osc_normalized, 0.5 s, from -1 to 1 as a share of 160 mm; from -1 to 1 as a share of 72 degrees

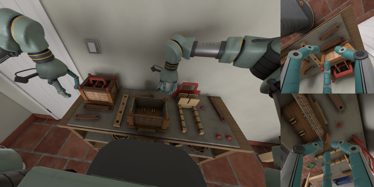R 511 -77 187, -1 0 -100, 55 -83 0, 25, tips 0 -20 146, 18 10 147, -17 10 146. L 373 384 265, 0 -1 -100, 0 100 -1, 44, tips 0 30 146, 26 -15 146, -26 -15 147. Base. Camera 106 13 567, 69 9 -72, 13 -99 0

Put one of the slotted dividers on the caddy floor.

[0.063, -0.378, 0.021, -0.002, -0.002, -0.580, 0.65, 0.000, 0.000, 0.000, 0.000, 0.000, 0.000, 0.000, 0.000, 0.000, 0.000, 0.002, -0.001, 0.000, 0.000, 0.000, 0.39, 0.000, 0.000, 0.000, 0.000, 0.000, 0.000, 0.000, 0.000, 0.000, 0.000, 0.000, 0.000]
